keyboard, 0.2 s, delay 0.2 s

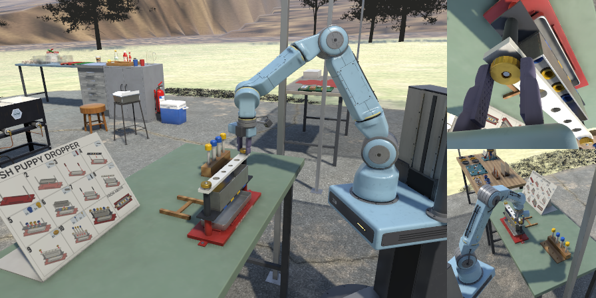R 75 409 1153, 0 100 0, 69 0 -73, 29. Camera 596, -1 33 94, 100 2 0

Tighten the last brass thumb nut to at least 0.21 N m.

> a5 s1 e23 x9
